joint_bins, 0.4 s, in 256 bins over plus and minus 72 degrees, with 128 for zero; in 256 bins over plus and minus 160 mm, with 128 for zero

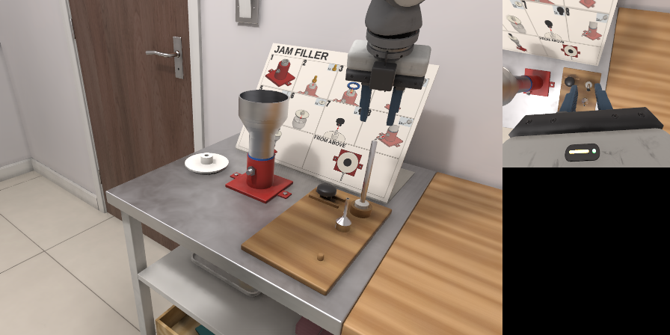R joints -4 53 54 17 60 126, 814 109 1057, 22 27 -94, 78 -63 0, 32. Torso joints 555. Camera 455 -395 1241, 24 86 -45, 97 -25 3

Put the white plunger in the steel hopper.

129 129 130 130 123 128 75 128
